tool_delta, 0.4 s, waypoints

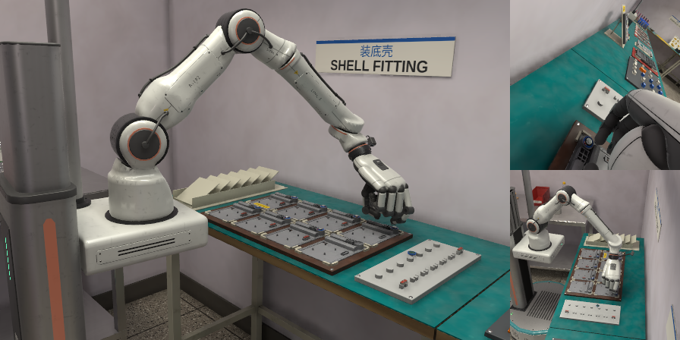R 370 427 1206, 0 100 0, 67 0 -74, 17, tips 25 40 155, 24 94 158, 9 62 105, -14 57 94, -30 55 84. Base. Camera 456, 0 23 97, 100 -2 0

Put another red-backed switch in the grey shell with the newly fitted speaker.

R500508487500500500493t500504500i501495499m500500500r500500500l500501500 B500500500
